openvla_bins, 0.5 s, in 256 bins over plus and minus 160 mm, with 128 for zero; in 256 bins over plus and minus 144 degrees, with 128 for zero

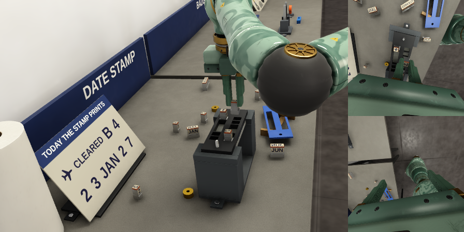R 570 -450 1034, 15 87 47, 97 -3 -25, 110. L 135 -36 779, 14 87 46, 92 6 -38, 13. Base. Camera 535, -14 -87 -47

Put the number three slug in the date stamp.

128 128 128 128 128 128 255 130 136 135 128 128 128 17 128 128 128
